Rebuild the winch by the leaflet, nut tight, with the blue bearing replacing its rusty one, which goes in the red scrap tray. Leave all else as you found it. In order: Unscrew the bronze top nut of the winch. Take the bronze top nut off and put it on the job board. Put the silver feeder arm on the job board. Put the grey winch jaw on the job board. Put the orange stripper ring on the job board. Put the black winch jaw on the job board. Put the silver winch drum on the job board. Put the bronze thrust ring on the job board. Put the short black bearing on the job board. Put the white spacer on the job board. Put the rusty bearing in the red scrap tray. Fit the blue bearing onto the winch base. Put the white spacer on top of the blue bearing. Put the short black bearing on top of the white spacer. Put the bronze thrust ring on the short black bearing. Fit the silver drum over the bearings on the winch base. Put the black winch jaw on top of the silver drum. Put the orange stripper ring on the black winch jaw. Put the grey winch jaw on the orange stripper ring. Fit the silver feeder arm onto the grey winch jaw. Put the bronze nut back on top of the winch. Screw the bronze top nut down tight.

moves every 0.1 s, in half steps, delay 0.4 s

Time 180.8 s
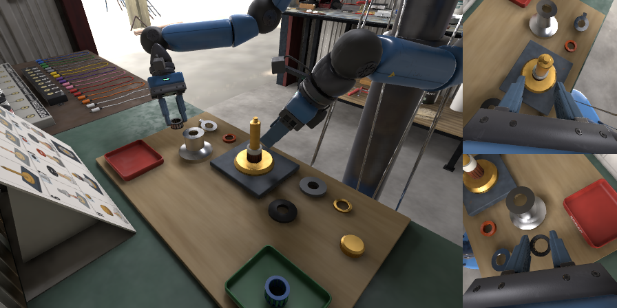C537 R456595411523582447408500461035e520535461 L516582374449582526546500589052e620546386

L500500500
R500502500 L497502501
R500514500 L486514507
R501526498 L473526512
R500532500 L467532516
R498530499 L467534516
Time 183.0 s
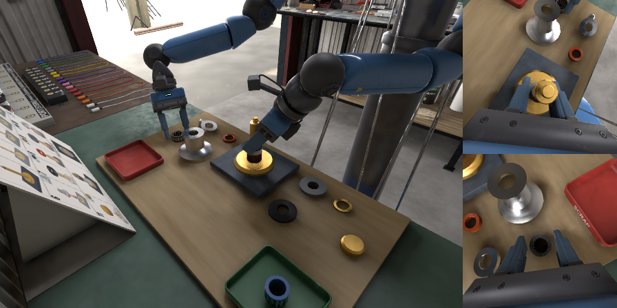C537 R456605411523582447408500461049e516533460 L506592379449582526546500589034e613544386

R513454495 L500418500
R528452486 L500414500
R542458479 L501420498
R553466473 L507440488
R559472469 L516466472
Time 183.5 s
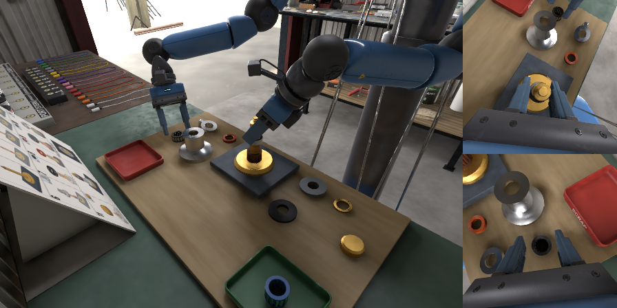C537 R456600411522582447408500461053e518534461 L506583379449582526546500589034e612544386

R562478468 L527496446
R564480466 L538520427
R564484466 L542534418
R564486466 L542542418
R564488466 L541546420
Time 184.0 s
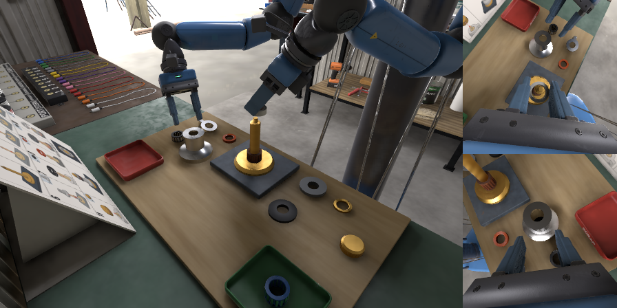C537 R469589404522582447408500461053e533541461 L508565374449582526546500589034e610543383

R563490468 L541550420
R562492468 L541554424
R562494468 L540556426
R561498469 L537560429
R555500473 L533562433
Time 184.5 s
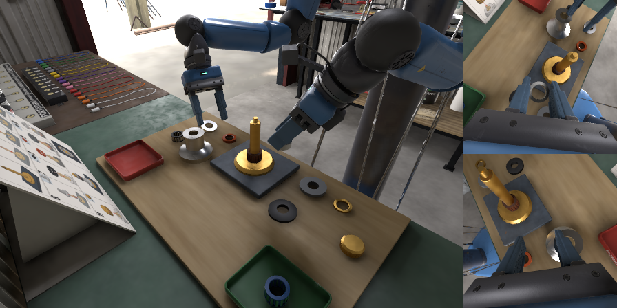C537 R485585396522582447408500461053e543544462 L518574354449582526546500589034e615544379

R539500480 L525552452
R527502488 L517540470
R514502493 L508522486
L502506496
hold
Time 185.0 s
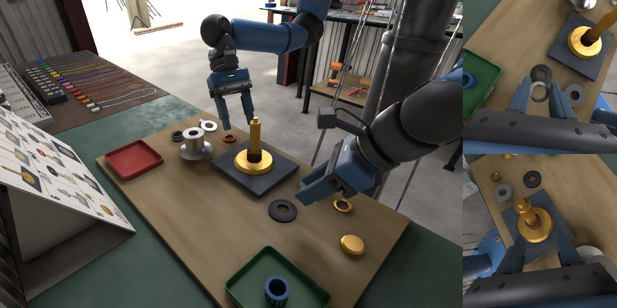C537 R501584387522582447408500461053e553547464 L529590334449582527546500589034e617543373

hold
R505512487 L500514500
R512526472 L500528500
R515534465 L500534500
R515534465 L500532500
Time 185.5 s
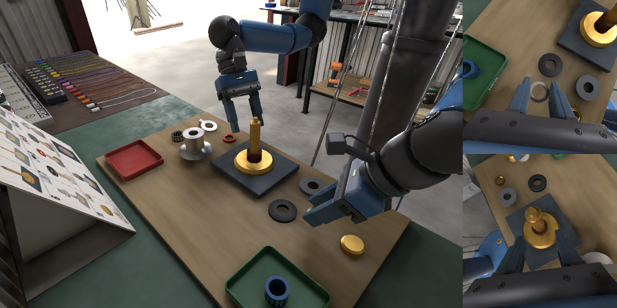C537 R505585385522582447408500461053e555547465 L531596330449582526546500589034e617543372

R511526474 L500524500
R509518484 L500516500
R507512490 L499512502
R503506493 L501508503
R502502496 L502504501
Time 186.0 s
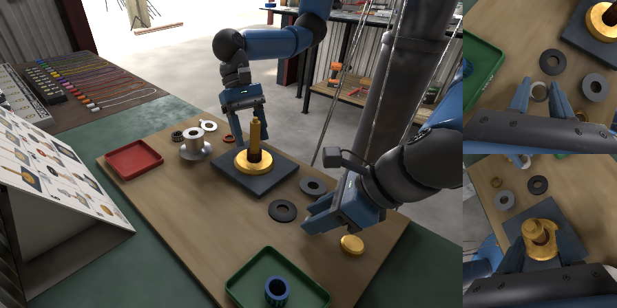C537 R508592378523582447408500461053e554546462 L531603330449582526546500589034e616542371

hold
hold
R500500500500500500473 L500500500500500500515
L500500500500500500514
hold
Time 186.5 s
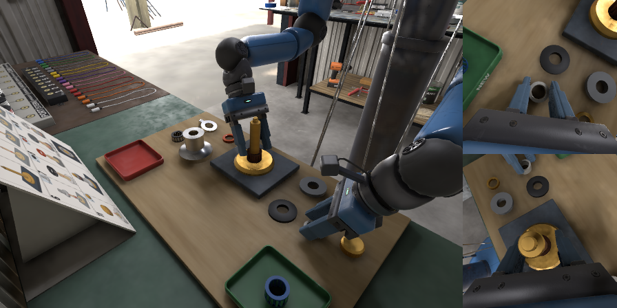C537 R509595375523582447408500461053e554546462 L531606330449582526546500589034e616542371

hold
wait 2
R500496500 L500498500
R500476500 L500490500
R500454500 L500480500500498500505
R500438500 L499472497500496500500
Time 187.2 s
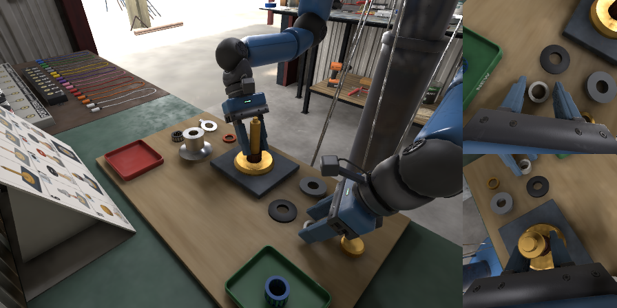C537 R509595375523582447408500461035e554546462 L531606330449582526546500589048e616542371

R500428500 L494468493500492500500
R500422500 L487470484500486500500
R500422500 L482476475500482500500
R500424500 L478482469500480500500
R496428498 L478486469500480500500
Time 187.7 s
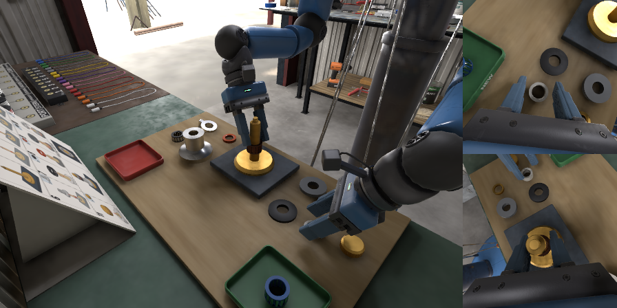C537 R509586375522582447408500461035e554546461 L531602330449582525544500590048e617542371

R481444503500504500500 L478488469500478500500
R460466507500510500500 L480490470500478500500
R430492512500516500500 L481492472500478500500
R406512517500520500500 L481494472499478502500
R394524518500526500500 L481494472499478502500
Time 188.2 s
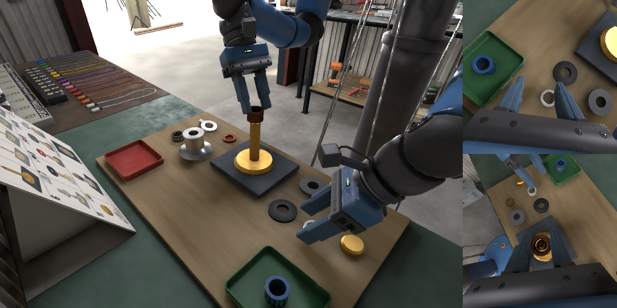C537 R508564375522582447408500461035e549545457 L525596322445582516527500596053e614541369

R393532517500530500500 L481494472500478500500
R393536517500532500500 L482494471500478500500
R394536518501534503500 L482496471500478500500
R396540519501536503500 L482496471500478500500
R398542520501536503500 L480496470498478499500
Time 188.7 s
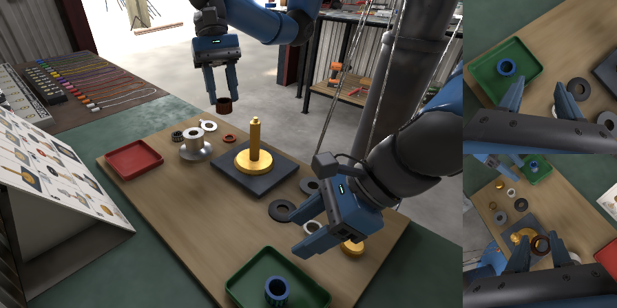C537 R489564379514582444403501476035e542543456 L521594315442582505508500600053e612540368

R398544520499534502500 L480496470500478500500
R399548518500532500500 L479496467500480500500
R402552517502528501500 L479500467500480500500
R410554516501524503500 L479500467500482500500
R431548514501518503500 L483502473498488499500
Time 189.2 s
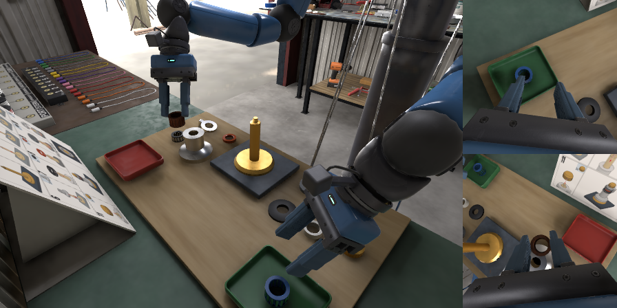C537 R460575384496582443400501508035e532540455 L515593307443582493487500599053e608538365

R455538509499512502500 L488502482498492499500
R480520507 L495500491
R497506503
hold
hold
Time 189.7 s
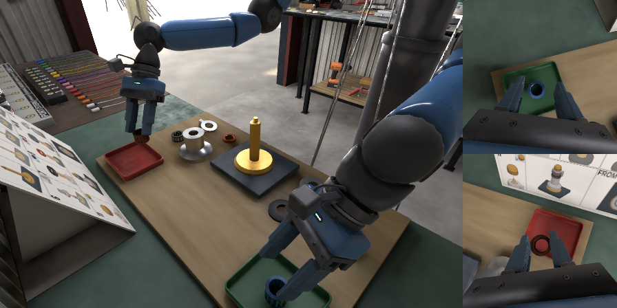C537 R435589388483582446405501531035e518532452 L510593298445582484471500596053e601533361

hold
hold
R499500497
hold
hold
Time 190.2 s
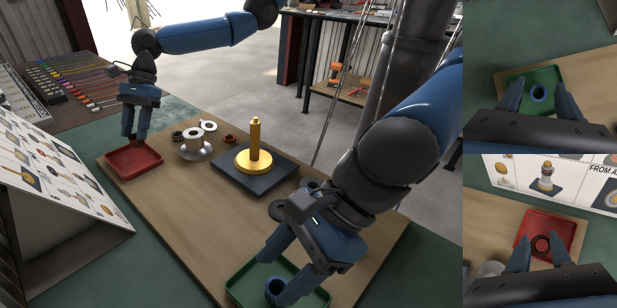C537 R433591389481582446406500533035e516531452 L509593297445582482469500595053e600532360

hold
R496512494500502500500 L502512501
R491526485500504500500 L501524503
R493532486502504501500 L500526504
R495532491502506501500 L501524503
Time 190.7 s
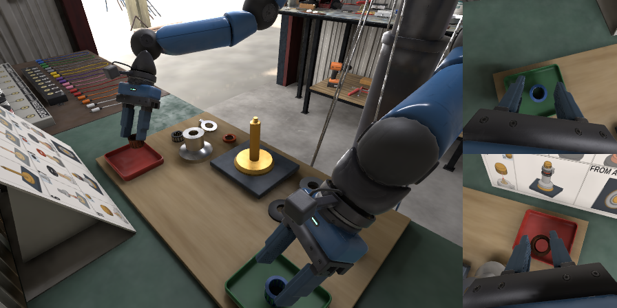C537 R433591388481582446406500533035e516531451 L509593297446582482469500595053e600532360

R497526497 L502520501
R499518497500502500500 L502512501
R500510500500502500500 L502508501
R502506501 L501508503
R502504501
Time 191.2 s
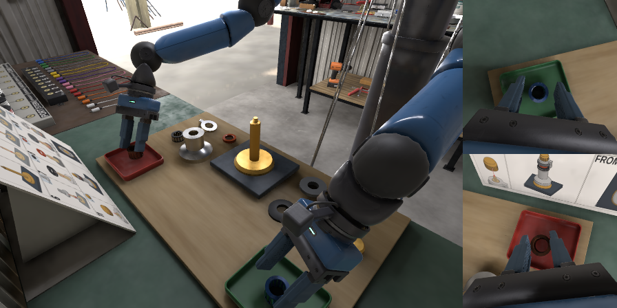C537 R431599386479582447407500537035e513528449 L509599298446582482469500595053e600532360

hold
R500500500
R500500500500500500515 L502500501502500501473
R500500500500500500514
L501500498500500500500
hold
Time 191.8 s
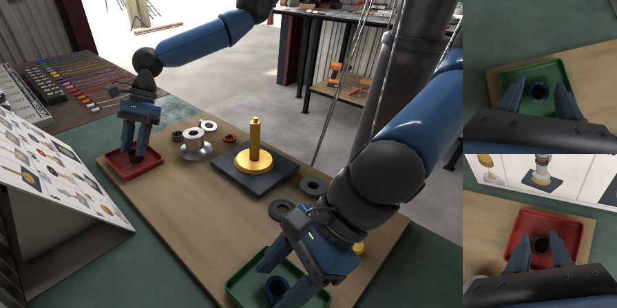C537 R431601386479582447407500538035e512526448 L509601298445582482469500595053e599532359

hold
hold
R500496500500500500504 L499496502
R502484501 L501476503500502500500
R503472503500496500500 L501452507500506500500
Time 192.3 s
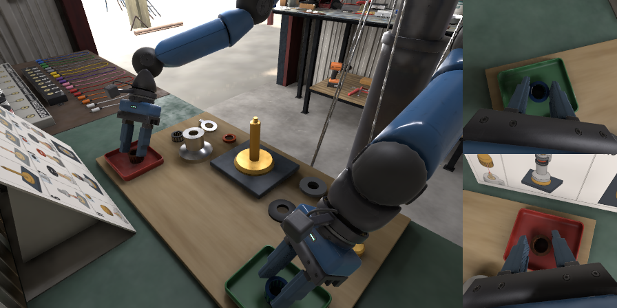C537 R431601386479582447407500538049e512526448 L509601298445582483469500595036e599531359

R511468511500488500500 L500426522500512500500
R518468519500482500500 L498412540500520500500
R528478527498476499500 L496416566500524500500
R531488530498472499500 L494428585500526500500
R532494531500472500500 L494440595500530500500
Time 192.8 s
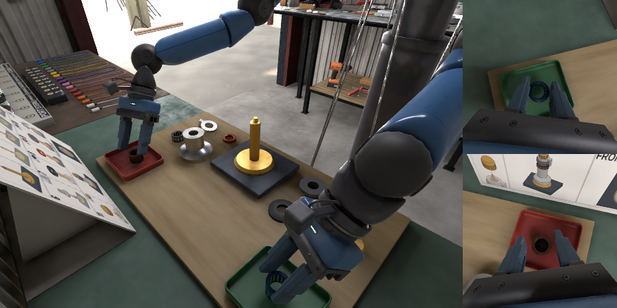C537 R431599386479582447407500537053e513528449 L509596298445582484471500596036e601533360

R531496530500472500500 L494450602502532501500
R529500528500470500500 L494460606502532501500
R529500528500470500500 L494466611500534500500
R529500530500472500500 L495470613500534500500
R529500530501472498500 L495474613502532501500
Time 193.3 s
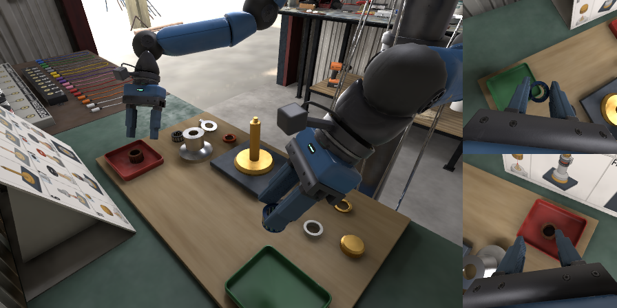C537 R438593393491582443401500515053e517532454 L508576317443582496493500600036e605538368

R529502530501472498500 L495480613502530501500
R531504530500472500500 L495484613500530500500
R533506534500472500500 L496488611500526500500
R533506536501474498500 L498492608503522499500
R528508531501480498500 L497498588503516499500
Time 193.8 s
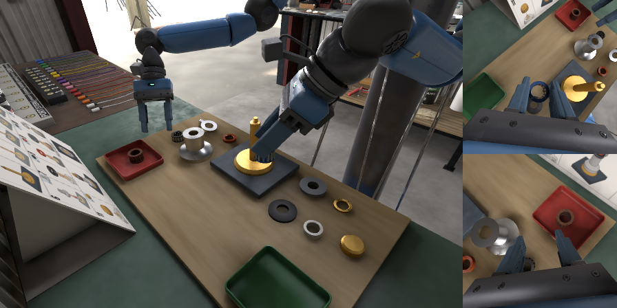C537 R446593401507582443401500488053e517533457 L507567346444582513523500597036e607541376

R521508522500486500500 L498502562502510501500
R512504512 L499502532
R503500503500498500500 L501500509500502500500
hold
hold
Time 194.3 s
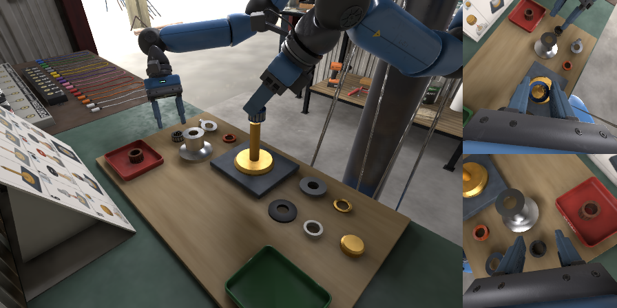C537 R455595410521582447407500463053e519534461 L506564377449582525544500590036e609542384

L501514498
L501528498
L503530499
L503530499
L501542498
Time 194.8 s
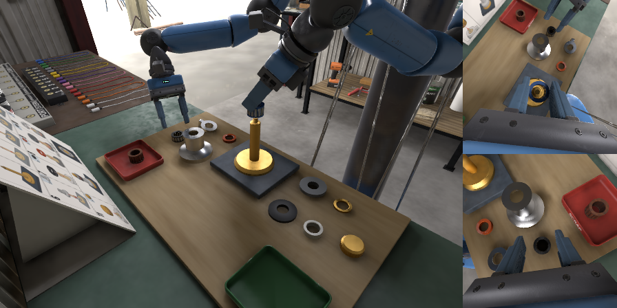C537 R456596411522582447408500461053e519534461 L506564379449582526546500589036e609542385

L500558500
L500566500
L500566500
L502560501
L503550499
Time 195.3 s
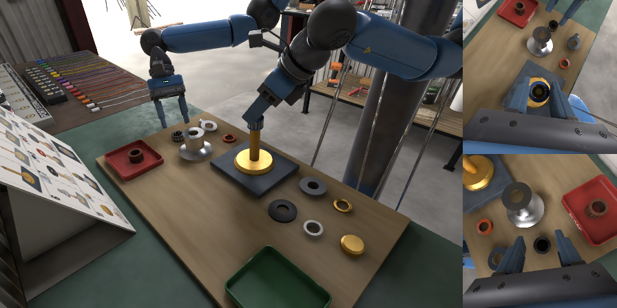C537 R456596411522582447408500461053e519534461 L506573379449582526546500589036e611543385

L500536500
L500524500
L500516500
L500510500500500500514
L500504500500500500513
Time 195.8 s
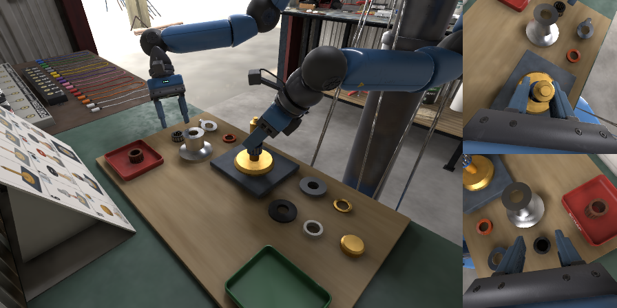C537 R456596411522582447408500461053e519534461 L506590379449582526546500589036e613544386

hold
hold
L504498500
L516488494500500500503
L528478486
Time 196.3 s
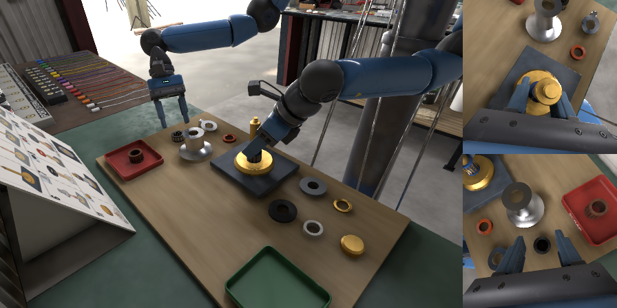C537 R456596411522582447408500461053e519534461 L506595379449582526546500589050e613544386

L539468475
L547466466
L548478444
L543494425
L537506413
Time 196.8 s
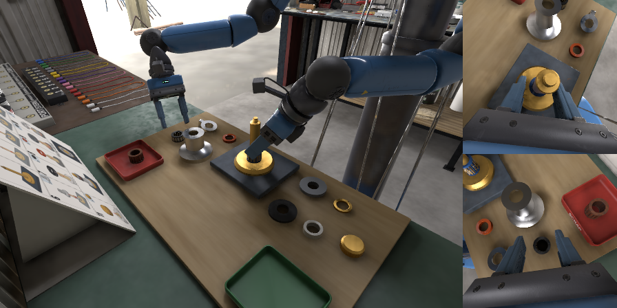C537 R456596411522582447408500461053e519534461 L509592377449582526546500589049e616545386

L532516409
L528520408
L528524410
L529526412
L526526418
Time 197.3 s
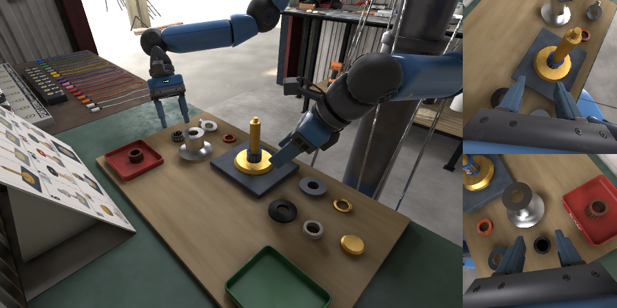C537 R456596411522582447408500461053e519534461 L521588361449582526545500589052e621546384

L521522435
L516518457
R502500501 L509510478
hold
hold
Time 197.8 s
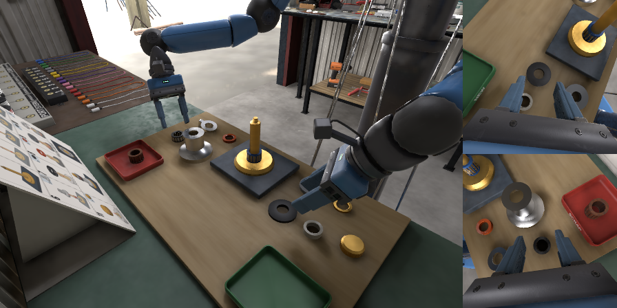C537 R456596411522582447408500461053e519534461 L529595336449582527546500589052e618543374

hold
L500516500
L500532500
L500532500
L500526500
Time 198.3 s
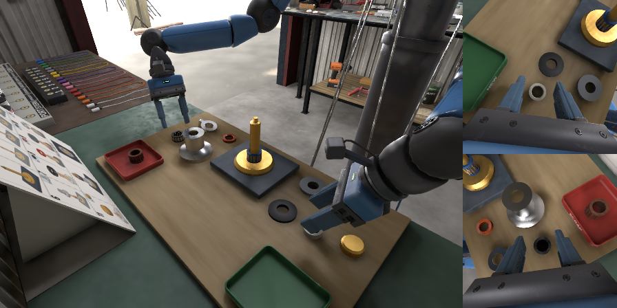C537 R456596411522582447408500461053e519535461 L531597330449582526546500589052e617542371

L500518500
L500512500
hold
hold
L502500501500500500473
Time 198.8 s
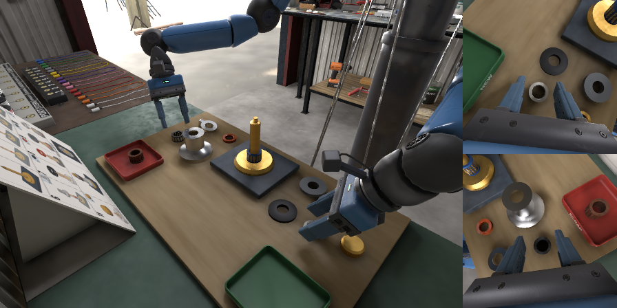C537 R456596411522582447408500461053e519535461 L531604330449582526546500589052e616542371

L502500501
hold
hold
hold
hold
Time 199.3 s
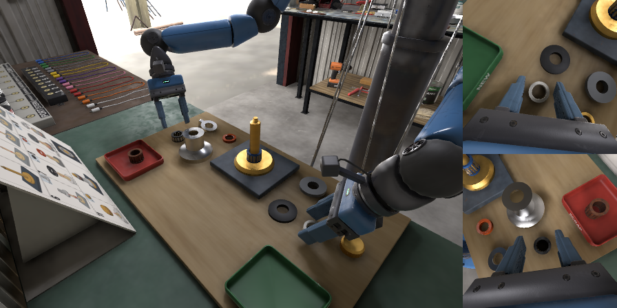C537 R456596411522582447408500461053e519535461 L531606330449582526546500589052e616542371

L500496500
L500480500
L499460502
L495434511
L491416520
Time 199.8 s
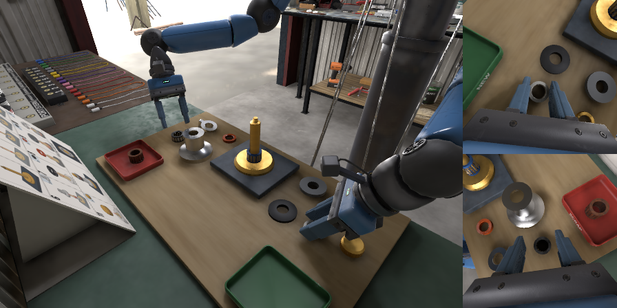C537 R456596411522582447408500461053e519535461 L531606330449582526546500589034e616542371

L483414536
L474422552
L466432564
L463440571
L461450577
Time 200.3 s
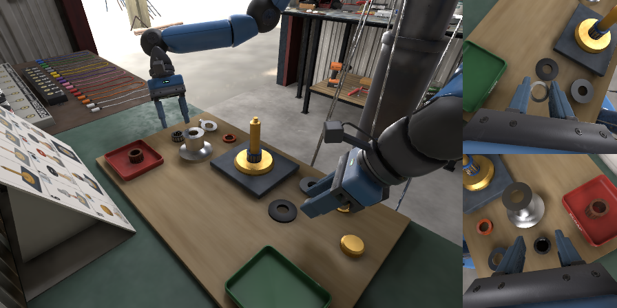C537 R456596411522582447408500461053e519535461 L529587334449582526545500589034e617543374

L459458580
L458464582
L458472584
L457480586
L458486582
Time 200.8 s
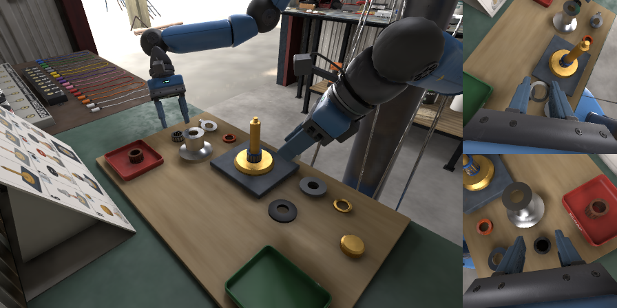C537 R456596411522582447408500461053e519535461 L520573352449582526545500589034e616544378

L467494567
L478500547
L488502523
hold
hold
